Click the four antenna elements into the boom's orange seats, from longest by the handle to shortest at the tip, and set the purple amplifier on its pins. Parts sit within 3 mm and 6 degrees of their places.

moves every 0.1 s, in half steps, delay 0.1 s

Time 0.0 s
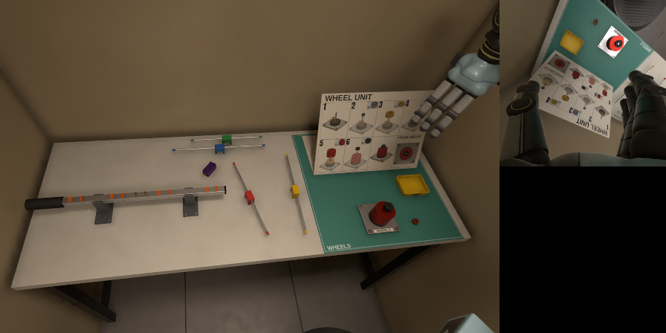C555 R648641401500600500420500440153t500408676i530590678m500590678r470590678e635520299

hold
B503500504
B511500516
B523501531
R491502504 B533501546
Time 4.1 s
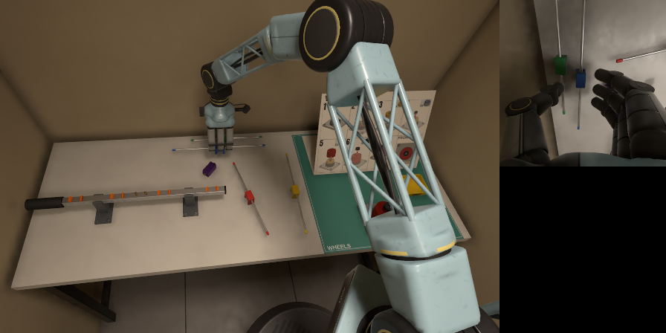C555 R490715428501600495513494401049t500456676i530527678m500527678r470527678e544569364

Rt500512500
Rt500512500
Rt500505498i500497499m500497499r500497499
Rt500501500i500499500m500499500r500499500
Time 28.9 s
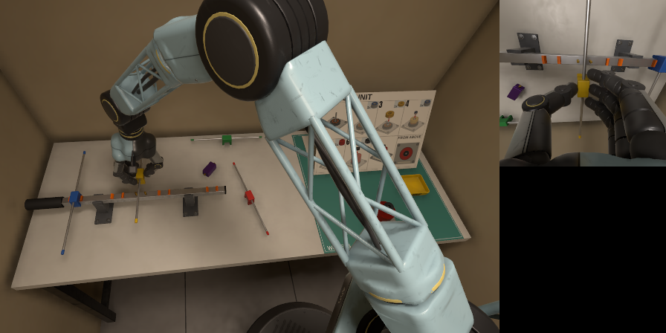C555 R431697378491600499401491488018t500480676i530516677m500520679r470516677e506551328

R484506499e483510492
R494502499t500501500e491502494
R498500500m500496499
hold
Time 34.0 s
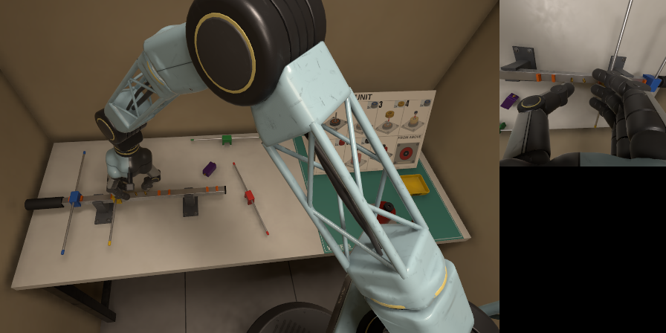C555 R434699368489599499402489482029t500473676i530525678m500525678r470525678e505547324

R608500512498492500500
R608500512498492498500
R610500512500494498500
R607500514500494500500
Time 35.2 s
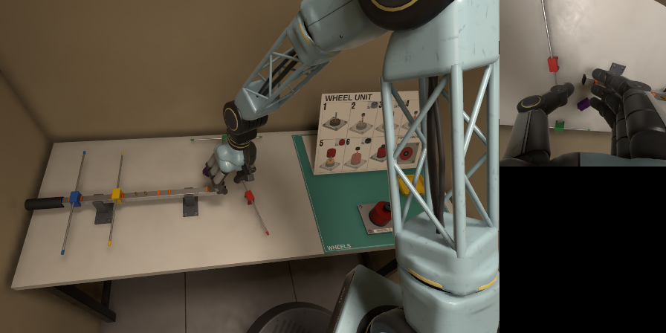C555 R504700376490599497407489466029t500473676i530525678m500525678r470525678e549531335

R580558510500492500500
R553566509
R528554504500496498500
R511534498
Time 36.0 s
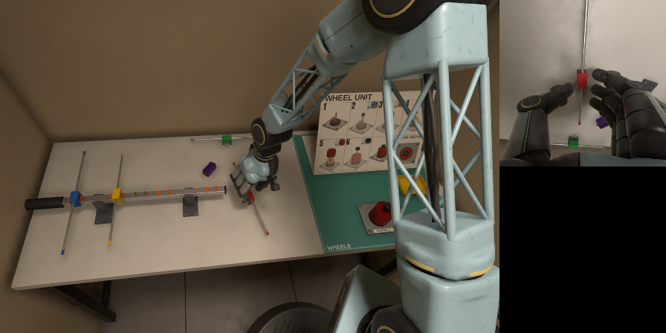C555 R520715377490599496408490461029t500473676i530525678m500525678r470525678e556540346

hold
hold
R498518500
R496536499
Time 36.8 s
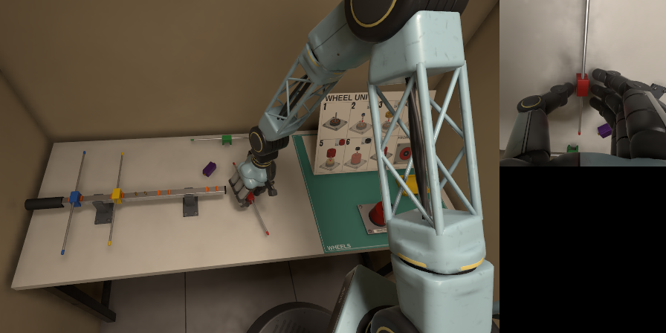C555 R519723377491599496408490461029t500473676i530525678m500525678r470525678e554545351

R500500498
Rt500502500i500497500m500498500r500499500
Rt500505500i500494500m500495500r500496500
hold
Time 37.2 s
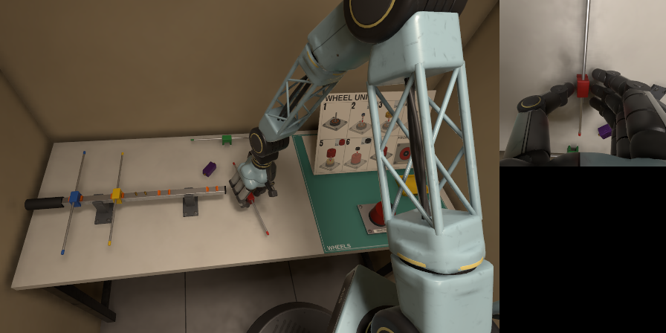C555 R519723377491599496408490461028t500473676i530524678m500524678r470524678e554546351

Rt500505500m500495500r500496501
Rt500501500m500499500r500501501
Rt500505498i500497499m500497499r500498499
Rt500511496i500494498m500494498r500495498
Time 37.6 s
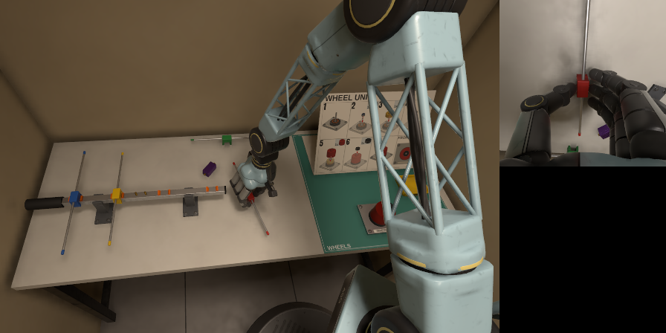C555 R519723377491599496408490461021t500477676i530519678m500521678r470521679e553546351

Rt500514494i500493497m500493497r500493497
R500496500t500511496m500492497r500495498
R500478500i500497499m500490497r500497499
R500462500t500507498m500488497e507472477
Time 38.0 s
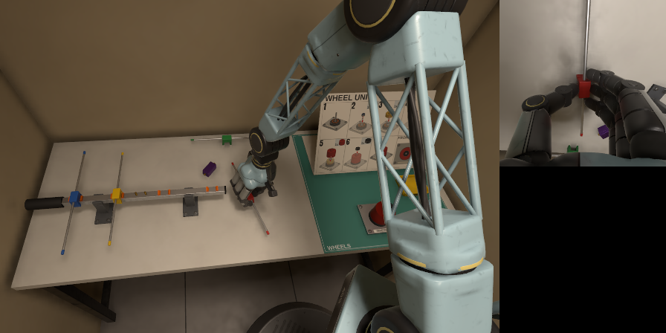C555 R519722377491599496408490461017t500482674i530513676m500522678r470515676e554546351

R500470500e506478481
R500488500r500500501e504492493
Rt500507498
Rt500506498i500499500m500492497r500501500
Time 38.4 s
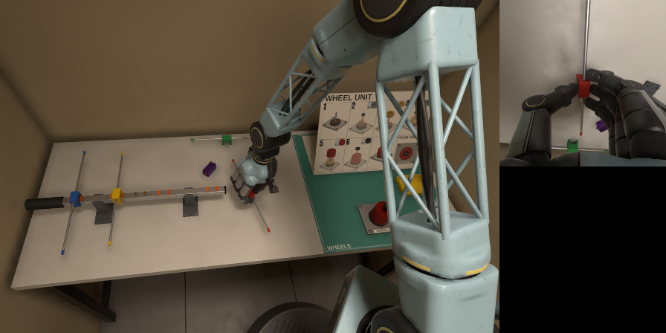C555 R519717377491599496408490461017t500481675i530513676m500522679r470515676e555542348

R498494500t500504499i500500501m500493498r500502501
R494472501t500503499i500501501
R485446501t500502499m500494498r500502501
R463432503500504500500t500501499i500501500r500502500
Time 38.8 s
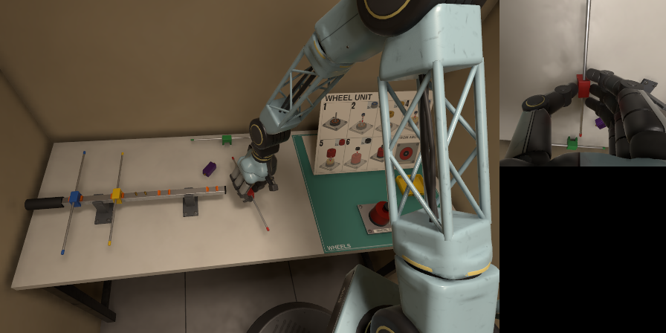C555 R518714378491599496408490461018t500480675i530514677m500522679r470516677e555540346

R438434506500510500500t500501500m500495498r500502500
R417448507498512500500t500501500i500502500m500494498
R407460505498514500500t500504499i500501500m500493498
R402468508500514500500t500506498i500499500r500499500
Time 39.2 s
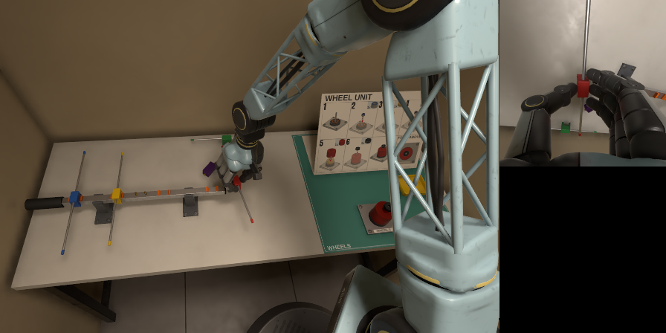C555 R504701379490599497406490468019t500479676i530515677m500521678r470518677e551533338

R400474508500514498500
R400484508500514498500e431510480
R398490508500516500500e430516484
R398498508500516500500t500505499
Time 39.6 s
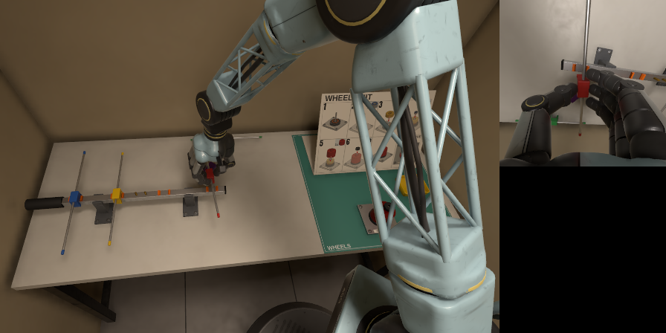C555 R483696381491600498403491478018t500479675i530514677m500521678r470517677e538534333

R402504508500514500500t500504499m500494498
R423510507502510500500
R446514503502508500500t500503499i500501500m500495498r500501500
R469510502t500502499
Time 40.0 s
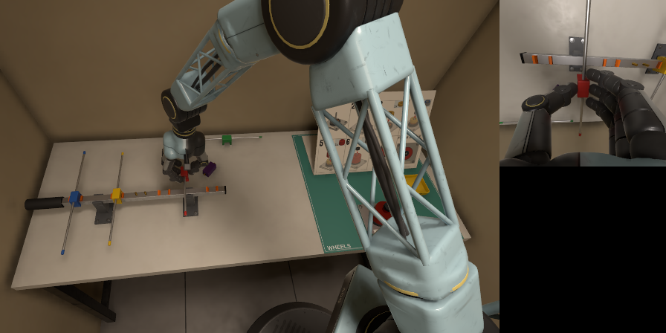C555 R465697382491600498401491488018t500479676i530514677m500521678r470517677e525539332

R483506503m500495499
R496502501500502502500
R500500500t500504499m500494498
Rr500499500
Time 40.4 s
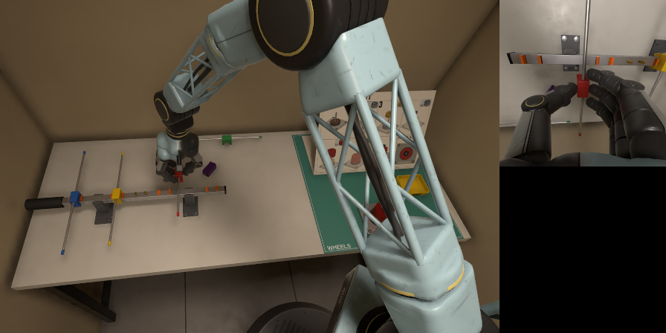C555 R461699382491600498401491490019t500479676i530514677m500520678r470518677e521542332

hold
hold
R485500483502498502500
R469502463
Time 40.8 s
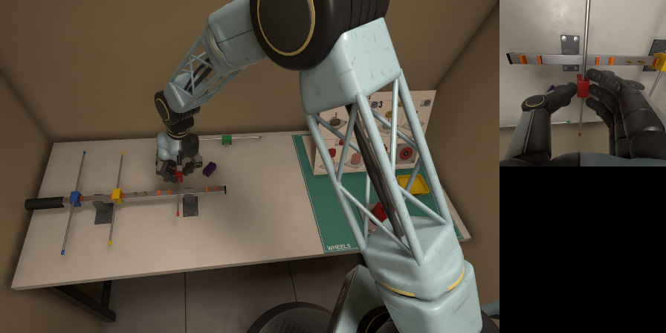C555 R461699382491600499401491490018t500479676i530514677m500520678r470517677e521542332

R459502451501498504500m500495499r500501500
R459504453t500503499
R469512463499498504500
R475522472
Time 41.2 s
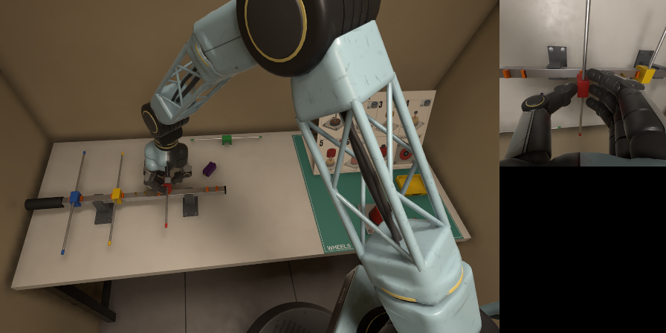C555 R453700373488599499401488488019t500479676i530514677m500521678r470518677e518541328

R489530485
R495530495t500502499m500496498
R500520500t500501500m500499500
Rt500499500m500501500
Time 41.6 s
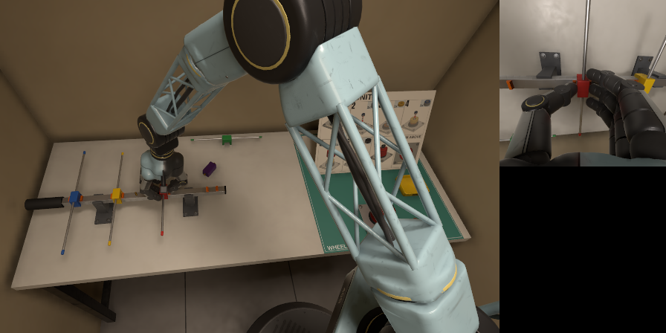C555 R451706370488599499402487488019t500479676i530514677m500520678r470518677e515544329

Ri500501500r500501500
Rt500498500i500502500m500501500r500502500
hold
Rt500496500i500504500m500503500r500504500
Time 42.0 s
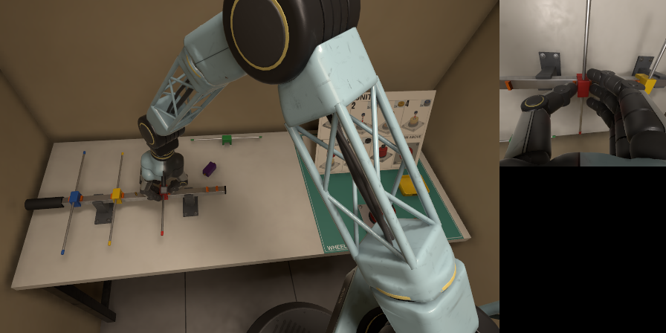C555 R451706370487599499402487488021t500478676i530516677m500522679r470519677e514545330

Rt500494500i500504500m500504500
Rt500494500m500503500r500502500
Rt500497500i500503500
Rt500499500i500504500m500500499r500501500
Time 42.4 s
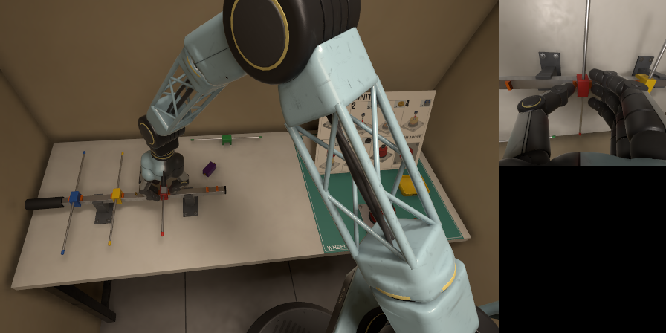C555 R451706370487599499402487488030t500473676i530519677m500526679r470522677e514545330

Rt500501500i500504501m500499499r500502501
hold
Ri500502501
hold
R500498500i500501500
R496486499500500498500
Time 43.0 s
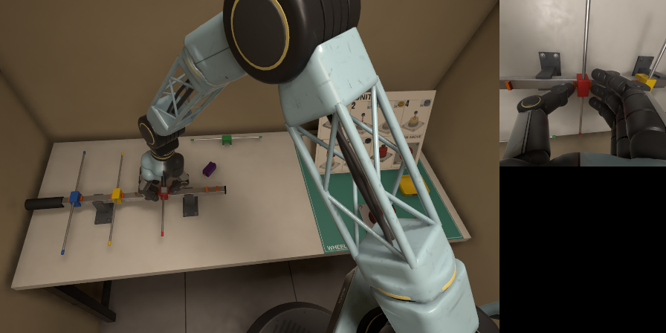C555 R451706370487599499402487488029t500473676i530524678m500525678r470524678e514545330

R490474498501500496500
R480472496501500494500
R472480496501500494500
R470494496501500494500
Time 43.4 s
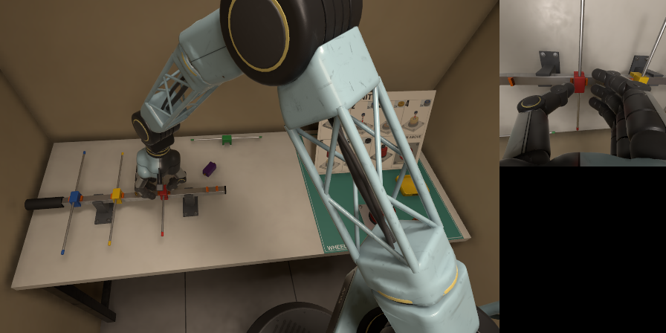C555 R448702370489599499401489488029t500473676i530524678m500525678r470524678e513543327

R476504497501500494500
R484512497
R494518501
R498522500
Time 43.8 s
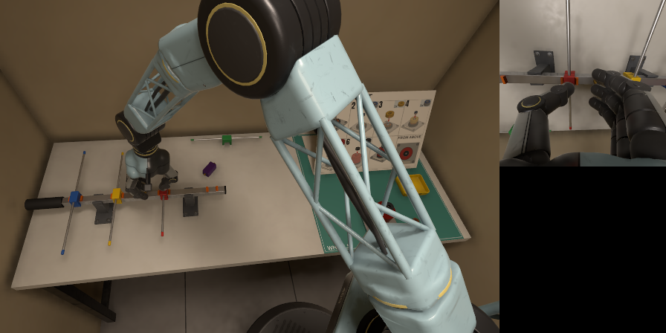C555 R443702369493600500401493488029t500473676i530524678m500525678r470524678e508545324

R498528500
R496526499
hold
Rt500499502
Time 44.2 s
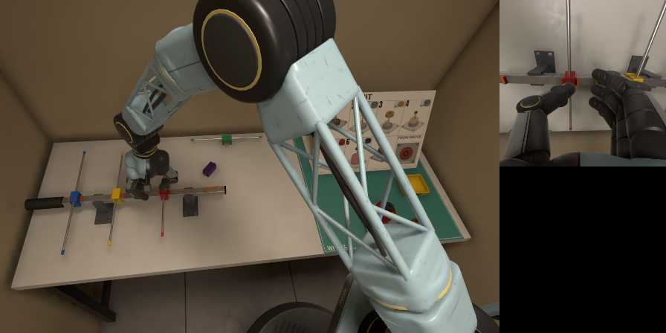C555 R444702369495600500401495488028t500474674i530524678m500525678r470524678e506546324

hold
R496522499t500498503
R498508500
R501494504499502506500i500501500r500501500
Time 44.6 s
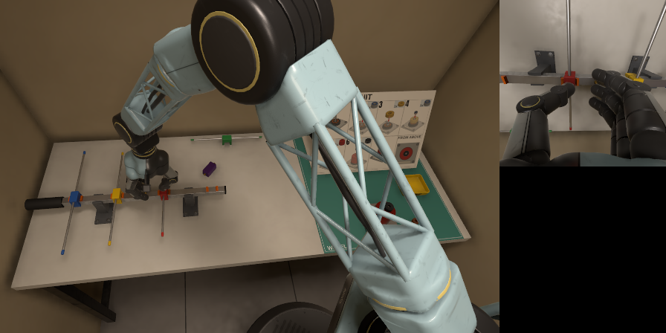C555 R444702369495600500401496488028t500474675i530524678m500525678r470524678e506546323

R518486522499510506500t500498502
R537482546499520506500
R552486566501534506500t500500499
R560494578501546504500t500501499
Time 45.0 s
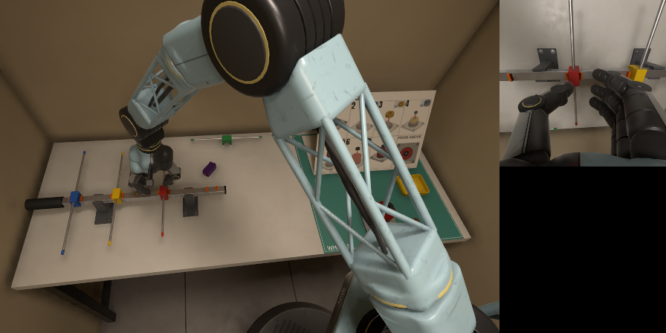C555 R447700374493600500400493495030t500472677i530525678m500525678r470525678e510544325

R565498583499552504500
R566500585501554504500
R566500585501552504500
R563500582501552504500
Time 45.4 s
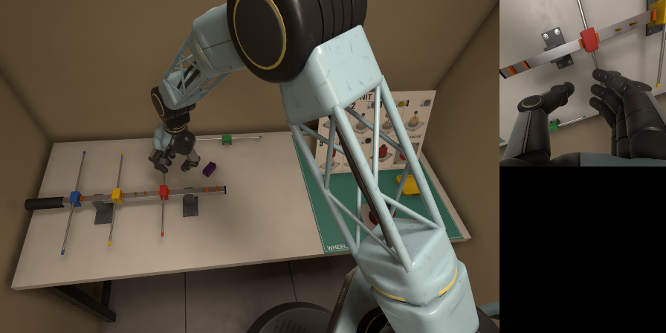C555 R460699391491599504406490531029t500473676i530525678m500525678r470525678e516544330

R564500585503552505500
R564500585504552503500
R563502582504552503500
R563506582504552503500
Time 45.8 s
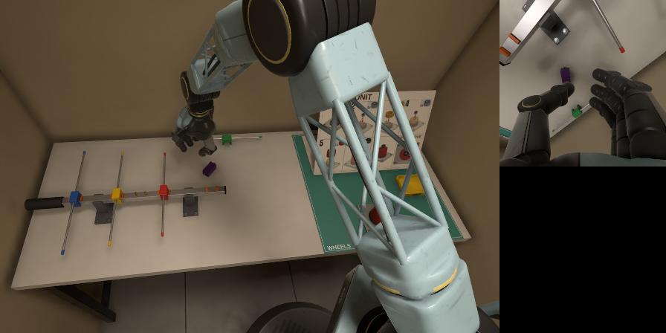C555 R474699409490599509425487564029t500473676i530525678m500525678r470525678e519546335

R563518582504552503500e490530520
R562530578506552501500e483540523
R555548571506552501500e478550528
R550556565506550501500e477558532
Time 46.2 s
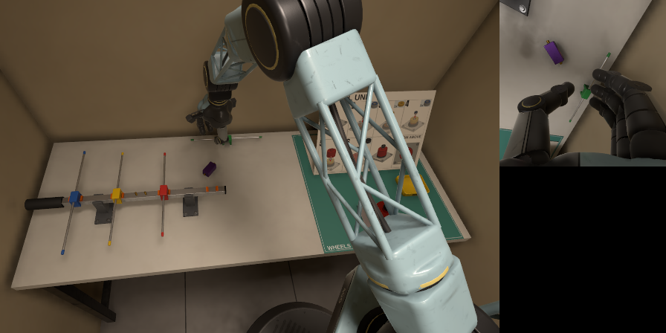C555 R487702427493599514455484588029t500473676i530525678m500525678r470525678e518552340

R538552553504542501500
R525540536504530501500
R514522521504518501500
R508512510502508498500
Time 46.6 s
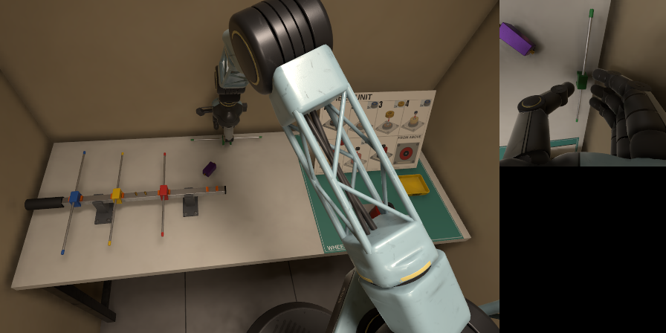C555 R496713439497598518484482597029t500473676i530525678m500525678r470525678e515563346

R503504505
R500502500502500500500
hold
R502500500500500500500
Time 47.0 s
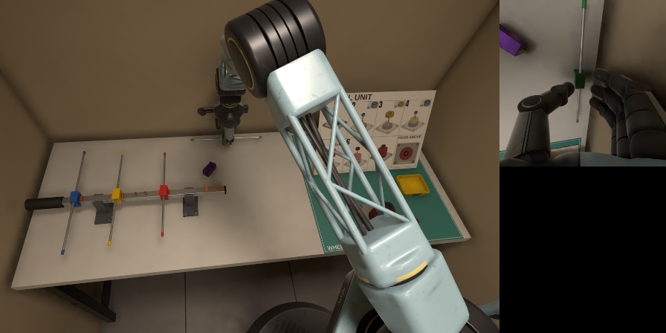C555 R497714440498598519488480597029t500473676i530525678m500525678r470525678e514565347

hold
hold
hold
R500512498
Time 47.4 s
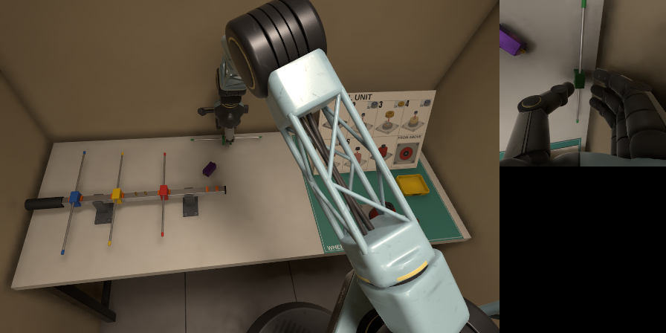C555 R497714440498598519488480597029t500473676i530525678m500525678r470525678e514565347

R500526498500502500500
R500530498
R500526500
R500522500
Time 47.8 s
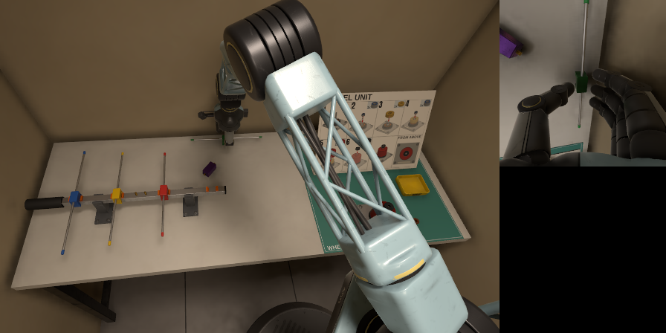C555 R497719440498598519489481597029t500473676i530525678m500525678r470525678e513567348

R500522500
R498514500
hold
hold
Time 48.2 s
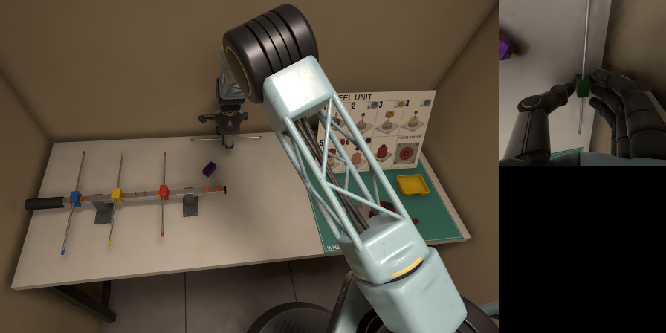C555 R497723440498598519489481597029t500473676i530525678m500525678r470525678e513570349

Rt500505499i500496500m500497500r500496500
Rt500506499i500495500m500495500r500495500
Ri500495500r500495500
Rt500501500i500499500m500499500r500499500
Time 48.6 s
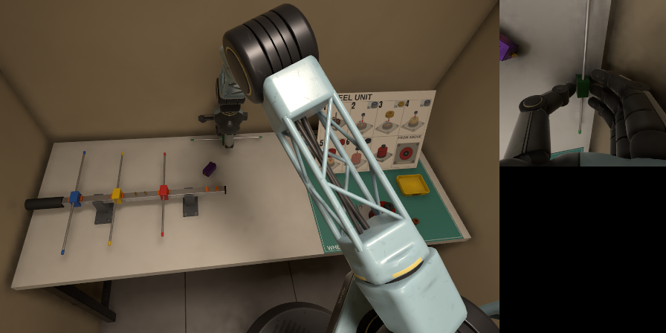C555 R497723440498598519489480597023t500476676i530522678m500522678r470522678e513570349

Rt500506498i500497499m500497499r500497499
Rt500513495i500494498m500493498r500494498
Rt500519492i500491496m500490496r500490496
Rt500516494i500493498r500493498
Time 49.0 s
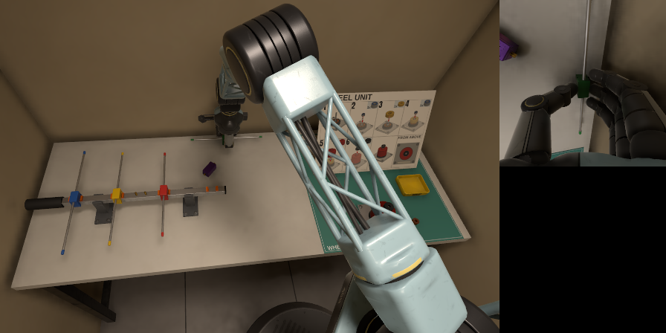C555 R497723440498598519489480597018t500481675i530517677m500522678r470517677e513570349

R500488500t500512496i500495499m500487496r500495499
R500468500i500497500m500486496
R500462498t500509497r500497499
Rt500508497i500499499m500491497r500499499
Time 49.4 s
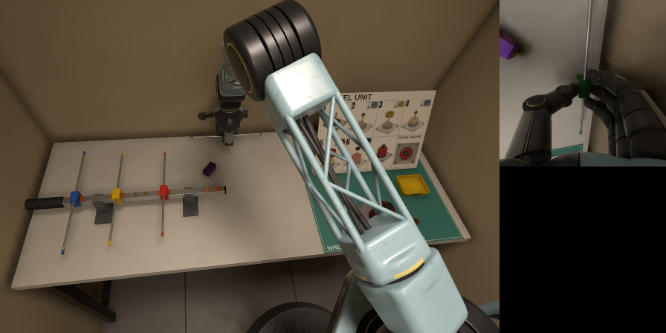C555 R497719440498598519489480597017t500482674i530514676m500523678r470514676e513568348

R500496502t500506498i500501500m500492498r500501500
Rt500504498m500493498
Rt500503499
Ri500501500m500491497r500501500
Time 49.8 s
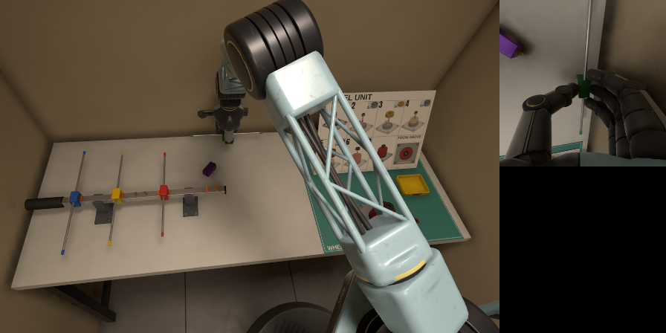C555 R497717440498598519489481597018t500482675i530515676m500523678r470515676e513567347

R500494498500498500500i500501501r500501501
R501474496498486500500
R500454488498472500500
R496444471498458500500
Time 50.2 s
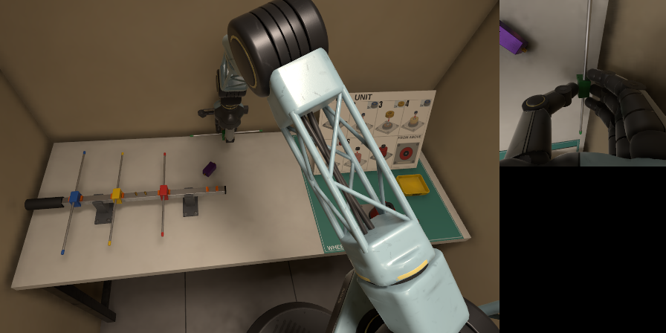C555 R497714439497598519482481597018t500481675i530516677m500522678r470516677e515565347

R494448452498448500500t500504499m500492498
R491456437498442500500t500503499
R490466431496440499500
R486476428496440499500m500494499
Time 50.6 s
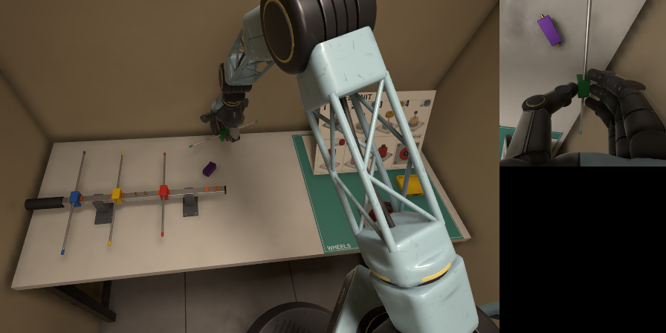C555 R495704428491598515447482583018t500480675i530516677m500522678r470516677e525552344

R487480426496440499500t500503499
R489484424496440497500i500501500r500501500
R489486424496440497500t500502499
R485490423498440500500m500495498
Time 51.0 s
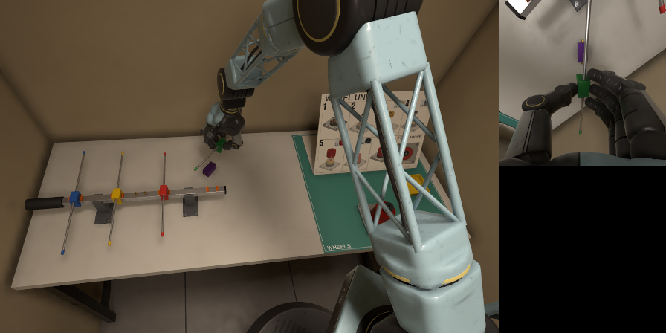C555 R493700412487599509416484552019t500480675i530516677m500522679r470516677e534543341

R487494424498442500500m500494498
R487496424498442498500t500503499
R486496428498442498500t500505499i500499500m500494498r500499500
R490498441498454498500t500506498
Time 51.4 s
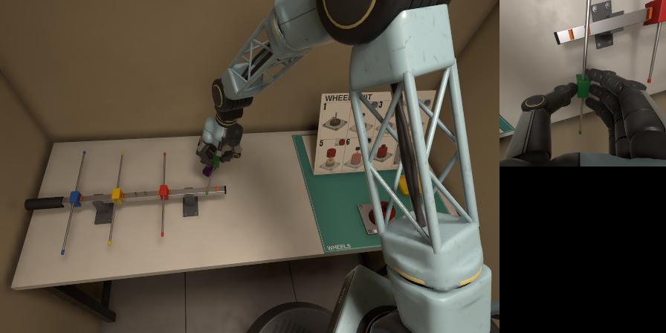C555 R490699396486599502402486511019t500479676i530517677m500521678r470517677e540538339

R495500456498468498500
R495500474498480500500
R497500487498488500500t500504499
Rt500503499m500495498
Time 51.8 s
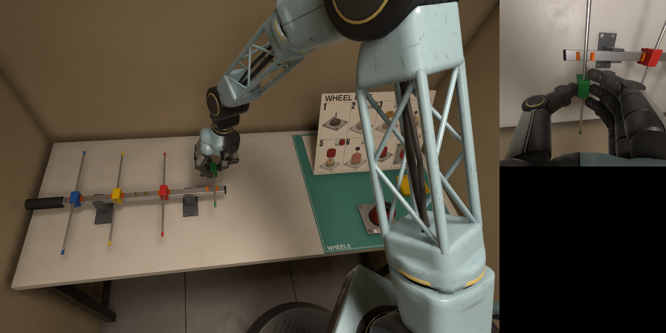C555 R488699388487599499401487489018t500480675i530516677m500521678r470516677e542536338

hold
Ri500501500r500501500
Rt500503499
hold
Rm500494499
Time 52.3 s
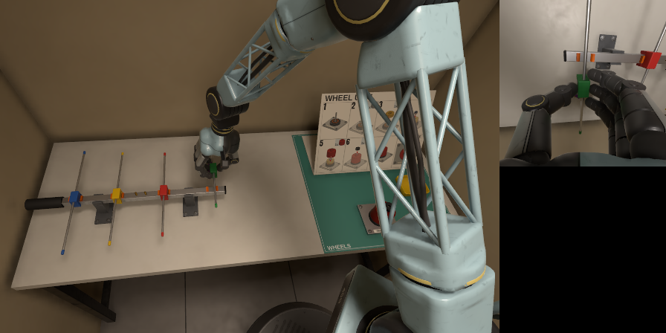C555 R488699387487599498402487488019t500480676i530517677m500521678r470516677e542537338

Rt500504499i500499500r500499500
hold
R499500496
R499500477
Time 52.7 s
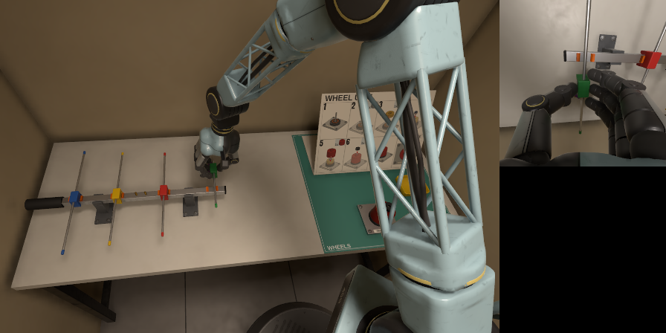C555 R488699387487599498402487488019t500480676i530516677m500521679r470516677e542537338

R498502459t500503499i500501500m500495498r500501500
R498504449t500502499
R498508451m500496499
R499516463t500502500
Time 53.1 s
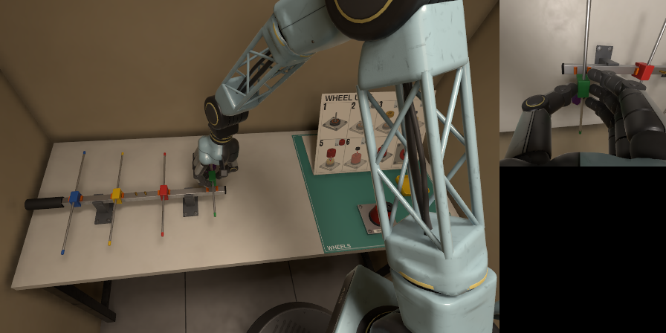C555 R488699379487599498402487488019t500479676i530517677m500521678r470516677e541535336

R501522478t500503499m500495498
R500528490t500504499m500494498r500499500
R501528496t500503499m500496499
R500518500t500501500m500499500r500499500
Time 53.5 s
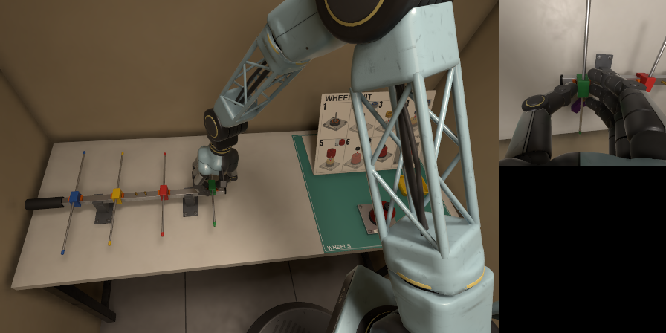C555 R488705375487599498402487488019t500479676i530517677m500521678r470516677e539536336

Rt500499500m500501500r500501500
Ri500501500m500501500r500502500
Rt500498500i500502500m500501500
Rt500498500m500501500r500502500
